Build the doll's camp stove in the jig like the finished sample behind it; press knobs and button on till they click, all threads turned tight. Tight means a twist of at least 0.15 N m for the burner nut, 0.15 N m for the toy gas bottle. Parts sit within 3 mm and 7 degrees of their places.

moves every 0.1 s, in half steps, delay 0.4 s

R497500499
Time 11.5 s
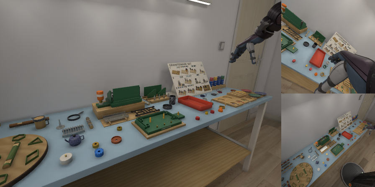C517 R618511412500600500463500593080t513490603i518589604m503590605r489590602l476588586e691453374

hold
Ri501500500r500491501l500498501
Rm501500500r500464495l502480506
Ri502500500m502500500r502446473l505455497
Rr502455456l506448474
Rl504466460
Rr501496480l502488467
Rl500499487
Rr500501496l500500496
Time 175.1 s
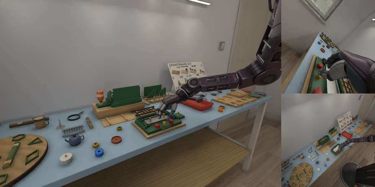C517 R528572396469595492408468476030t543538600i522584604m506577609r491534572l482531556e623520388

Rt498496503i495483514m499482511r500498502
Rt496483510i491454524m499443513r502459517l501485509
Rt487471511i494432519m501418487r505423502l509449508
Rt476462503i497439507m502433465r506423470l514435485
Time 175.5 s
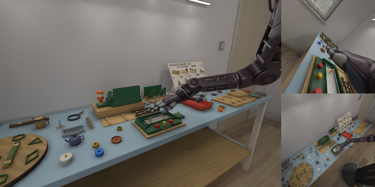C517 R528572396469595492408468476024t550585563i522619583m504624590r485618585l467598577e623520388

Rt476467498i500464499m503466463r504453459l512450469
Rt482478495i500486497m501492480r502486470l508480467
Rt490489497i500496499
Rt497497498i500499500m500500495r500499495
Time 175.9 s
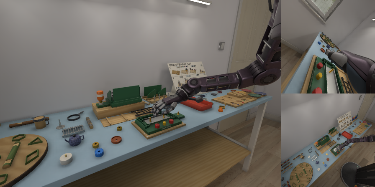C517 R528572396469595492408468476000t541566573i514567608m503554595r489562598l472568587e623520388

R502502499t498498498i501496499r500500496l500500498
R506506501i500497499
R507510503r500501498
R504510502
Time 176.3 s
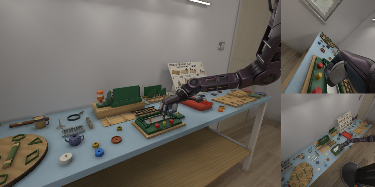C517 R528572396469595492408468476000t520539569i514543605m505537566r492533560l481532552e623520388

R500510500
R499512498
R501518497
R502528499
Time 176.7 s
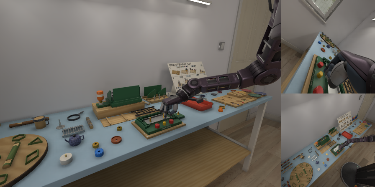C517 R529573396469595492408468476000t518538567i515540604m505537562r492533556l481532551e623520388

R503532501
R507534500
R504538502
R498536504
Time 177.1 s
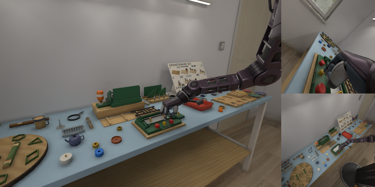C517 R530576396469595492408468476000t518537567i515540604m505537562r492534555l481532551e622521387

R494536502
R495536496
R499544496i500498500
R503562498
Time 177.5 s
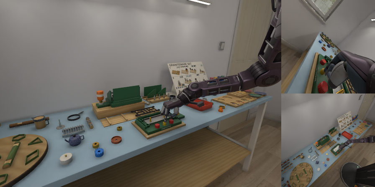C517 R530577396467594492409466476000t518537567i514541605m505537562r492534555l481532551e622521386

R504570499i500501500
R494504502500500500500i500499500
hold
R492504503i500499500
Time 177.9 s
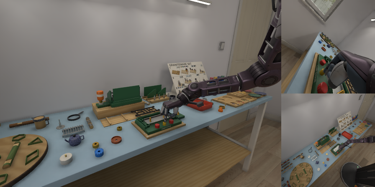C517 R530577396466594492409465476000t518537567i515539604m505537562r492534555l481532551e621521386

Ri500502501
hold
R499504498i499503501
R499502498i499503501
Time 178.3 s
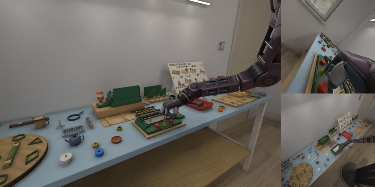C517 R529577397466594491409465477000t518537567i515538604m505537562r492534555l481532551e622521386

R499500498i499504501
R501492497501500497500
R505482494501498494500
R507482495501498494500
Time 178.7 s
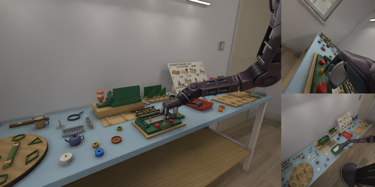C517 R529577397466594491409465477000t518537567i515538604m505537562r492534555l481532551e622521386

R505488497i500502501
hold
hold
Ri499500500
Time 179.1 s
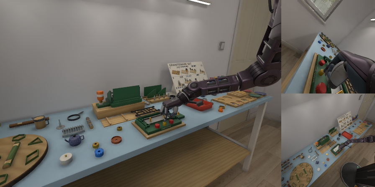C517 R530575396467594492409466477000t518537567i515539604m505537562r492534555l481532551e623520387

Ri500499500
hold
hold
R497500499
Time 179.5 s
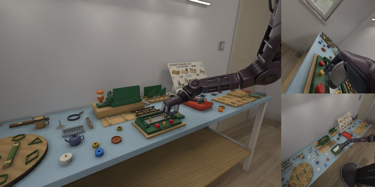C517 R530574396469595492409468476000t518537567i515540605m505537562r492534555l481532551e624519388

R497500499501500497500
R494496499502500489500
R492494496505500479500
R488490493507500468500
R486488493510500462500
R487488495510500462500
R489490495509500467500
R493494497
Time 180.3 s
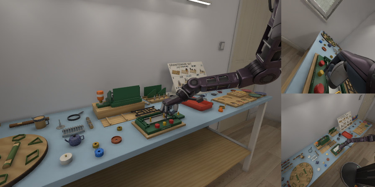C517 R530573396477597493406476475000t518537567i515540605m505537562r492534555l481532551e622519390

R496496498502500492500
hold
hold
hold
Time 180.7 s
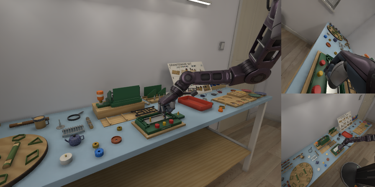C517 R528572396499600499403499475000t518537567i515540605m505537562r492534555l481532551e615519393

Rt500500502i500503501m500500501
Rt499498515i499515504m500500510
Rt497484532i501530503m499510527
Rt496465535i503537501m499535540l501500500
Rt496456522i505532498m500547532
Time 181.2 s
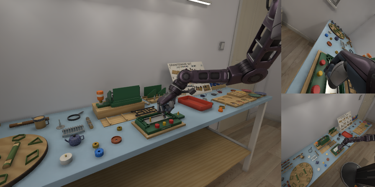C517 R528571396501600500403501475000t518537567i515540605m505537562r492534555l481532551e614519393

Rt497465507i505525496m501540517
Rt499481498m501526502
hold
hold
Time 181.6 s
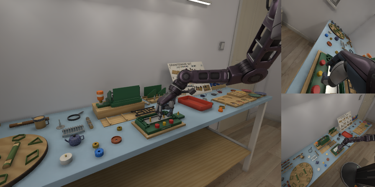C517 R528571396501600500403501475033t515517603i516571608m504554598r492534555l481532551e614519393

Rt500515501i500488501m500488500
Rt500516501m500487500
Rt500514501i500489500m500488500
R499502498t500511500i500492499m500488500
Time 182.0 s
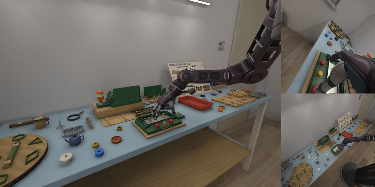C517 R528571396501600500403501475080t513490603i520588605m505589605r492534555l482532551e614519393

Rt500513500i500491499m500488500
Rt500513500i500489500m500488500
Rt500511500i500488500m500488500
Rt500500499i500499500m500499500l500501499
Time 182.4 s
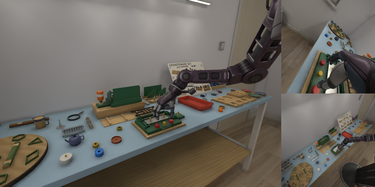C517 R528571396501600500403501475058t513505605i520575606m505576605r492534555l482532551e614519393

Rt500501500i500499500m500498500r500500499
Ri500499500m500499500r500500501
Rt500503500r500500499
Rl501500499
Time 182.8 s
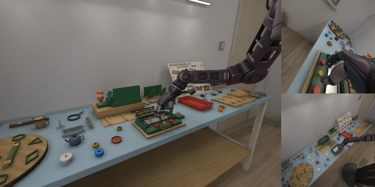C517 R528572396501600500403501475030t513519605i520562605m505561605r492534555l482532551e614519393

Rr500500501l501500500
Rt500502500i500499500m500499500r499500500
Rt500501500i500497500m500498500r500500501
Rt500502500i500499500r500500499
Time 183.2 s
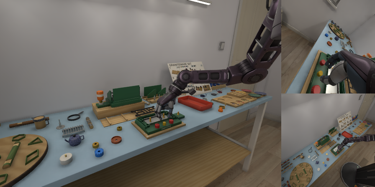C517 R528572396501600500403501475028t513520605i520561605m505560605r492534555l482533549e614519393

Rt499500500i500498500r500500501
hold
R501502497t500499500
Ri500499500
R501504497
hold
R499504498
hold
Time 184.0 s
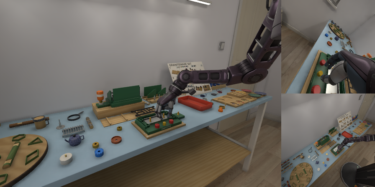C517 R528572396501600500403501475024t512521604i520558605m505558605r491534556l482533550e614519393

R499502498
R500502500
R502504499
hold
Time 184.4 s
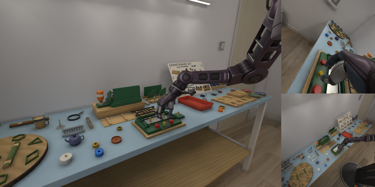C517 R528573395501600500403501475024t513521604i520558605m505558605r491534556l482533550e614519392

R501504497
hold
R499504498
hold
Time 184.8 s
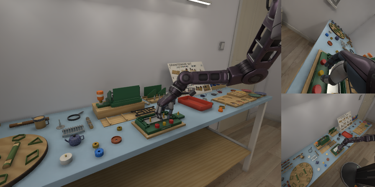C517 R529573396501600500403500475024t513521604i520558605m505558605r491534556l482533550e614519392

R499504498
hold
R501508497
R501518497
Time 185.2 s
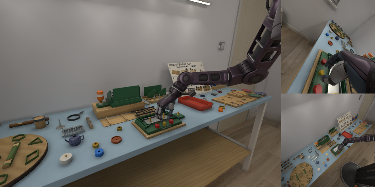C517 R529574396501600500403501475024t513521604i520558605m505558605r491534556l482533550e614520392

R501526497
R499528498
R497520499
hold
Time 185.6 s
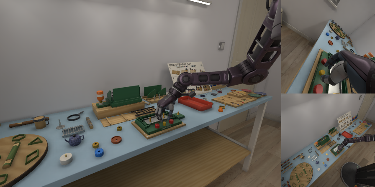C517 R529575395501600500403501474024t513521604i520558605m505558605r491534556l482533550e614520392

R499502498
hold
Rt500505500i500495500m501495500
hold
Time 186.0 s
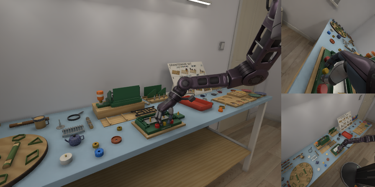C517 R528580395501600499403501475024t513521604i520558605m505558605r491534556l482533550e613521391

Rt500505500i500495500m500495500
Rt500505500i500495500m500495500
Rt500504500i500495500m500495500
Rt500504500i500495500m500495500
Rt500501499i500499499m500499499
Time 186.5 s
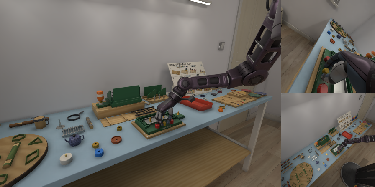C517 R529580395501600500403501475016t513525605i520554605m506554605r491534556l482533550e613521391

Rt500503499i500499499m500499499r500500499
Rr500500498l500500499
R500496500
R499494498r500500498
R499492498
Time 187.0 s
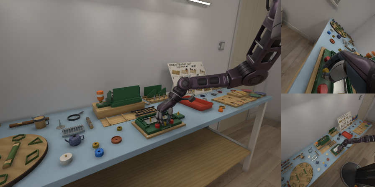C517 R528579395501600500403501475010t513527605i520550606m506551606r491534556l482533550e613521391

hold
hold
hold
hold
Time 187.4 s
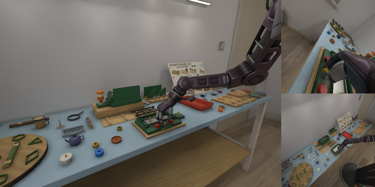C517 R529579395501600500403501474011t513527605i520550605m506551606r492534554l482533549e613521391

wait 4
Rt500501500i500499500
Rt500501500i500501500m500501500
Rt500498500i500502500m500502500
Rt500496500i500505500m500505500
Rt500495500m500505500
Rt500497500i500504500r500500501
Rm500501500l500500501
hold
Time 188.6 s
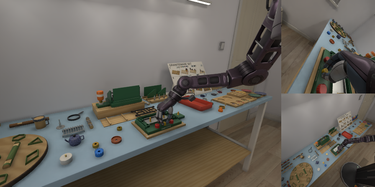C517 R529579395501600500403501475014t513526605i520552605m506553606r492534554l482533549e613521391

R499494498r500500501
R498482497
R484470494500496500500t500489500i499511500m500511500
R462462487500490500500t500483500i499517500m500517500
R435460479500482500500
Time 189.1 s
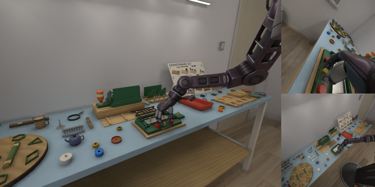C517 R529578395501600500403501475021t513523605i520556605m506557606r492534555l482533549e613521391

R410464471500476500500
R397472466500474500500
R390474463500472500500
R389476462500472500500
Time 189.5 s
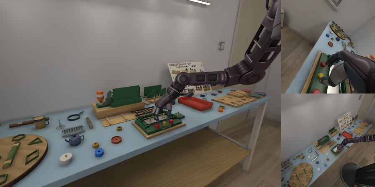C517 R524573394501600500404500471044t513512605i520568606m506568606r492534555l482533550e611520392

R390474463500470500500
R390474463501470502500
R391474465501472502500
R397478466501474502500
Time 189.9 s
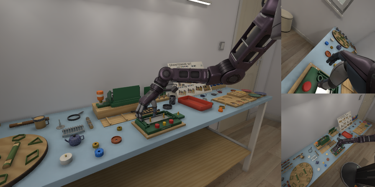C517 R503567387501600500412501453055t513506605i519573605m506573606r492534555l482533550e587519393

R405484468500476500500
R428494476502480499500
R455502484
R483506492501496502500
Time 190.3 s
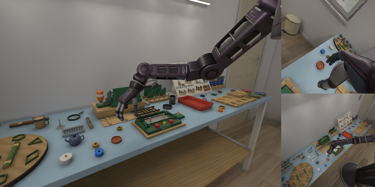C517 R485563382501600500421500439055t513506605i519573605m506573606r492534555l482533550e570514390

R497504495
hold
hold
hold
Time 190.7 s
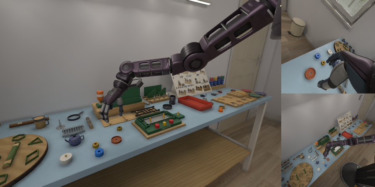C517 R472562378501600500428501430055t513506605i519573605m506573606r492534555l482533550e551504384

hold
hold
hold
hold
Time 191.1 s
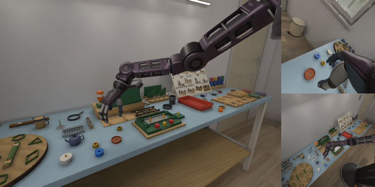C517 R472563378500600500428500430055t513506605i519573605m506573606r492534555l482533550e550504383

R502504499
R502516499e499516498
R501534497e498532497
R501550497e497544495
R501554497e495544496
R501548497e496542498
R501534497e502544503
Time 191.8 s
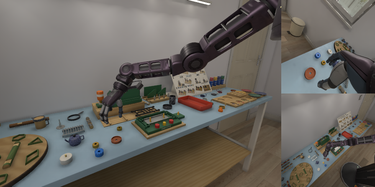C517 R472565378500600500428500430055t513506605i519573605m506573606r492534555l482533550e550505383

Re505532507
hold
R502498499
hold
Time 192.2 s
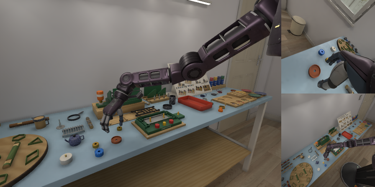C517 R472575377500600500428500430055t513506605i519573605m506573606r492534555l482533550e549513382

hold
R503506493
R507512488
R509522482
R511530478500498500500
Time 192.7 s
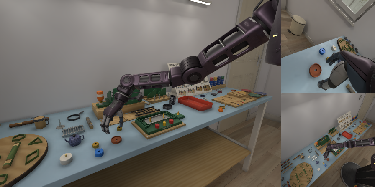C517 R472576378500600500428500430055t513506605i519573605m506573606r492534555l482533550e550517383

R511536480
R508536487
R504528495
R501518497
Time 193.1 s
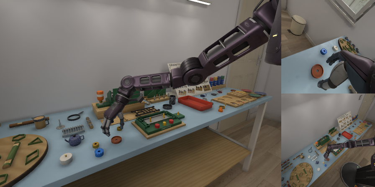C517 R473578376500600500428500430055t513506605i519573605m506573606r492534555l482533550e551518382

R501508497
hold
hold
Rt500505500i500495500m500495500
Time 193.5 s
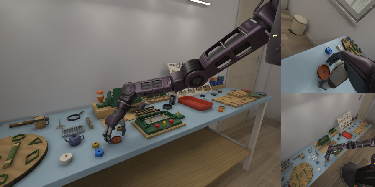C517 R475584374500600500429500430055t513506605i519573605m506573606r492534555l482533550e551519379

hold
hold
Rt500504500i500495500m500495500
Rt500504500i500495500m500495500
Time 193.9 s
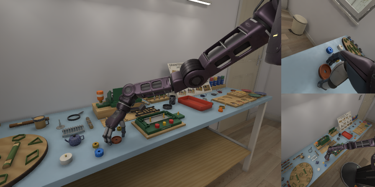C517 R475585374500600500429500430055t513506605i519573605m506573605r492534555l482533550e550519379

Rt500504500i500495500m500495500
Rt500504500i500495500m500495500
Rt500499500i501500500m500495500
Rt500503500i500499500m500498500
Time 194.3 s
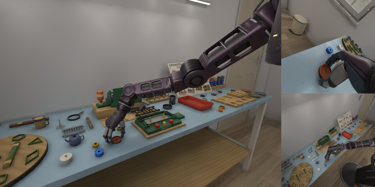C517 R475585374500600500429500430043t513511605i519567605m506568605r492534555l482533550e550519379

Rt500511498i500496499m500496498r500500499l500500499
Rt501519497i499492499m499493498r500500497l500500498
Rt501519496i499491498m499492497l501500498
Rt501519496i499490498m500490498l501501498
Ri499489498r500500498l501501498
Rr500500498
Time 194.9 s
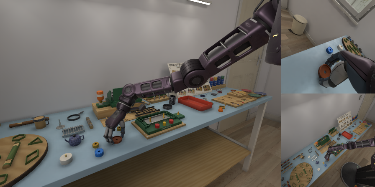C517 R475585374500600500429500430039t513512605i520564605m506565605r492534555l482533549e550519379

Rr500500498l500500498
hold
Rr500500498l500500498
R501492497
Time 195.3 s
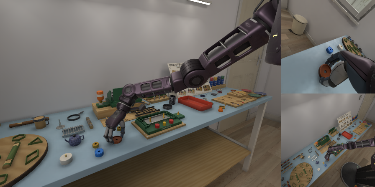C517 R475585374500600500429500430037t513514604i520563605m505564605r492534552l482534547e550519379

R501482497
R499458498t502519496r500501499l500501499
R502438499
R508426504500504500500
R521428513500508500500e542506547
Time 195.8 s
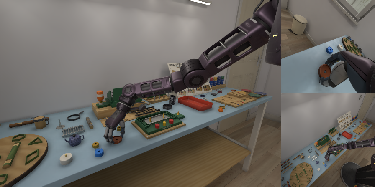C517 R475585374500600500429500430037t512514604i520563605m506564605r492534549l482534544e550519379

R544446533500518500500r500501499l500500499e565512560
R568468550500526500500e589520563
R590488565499534498500
R597496572500538500500
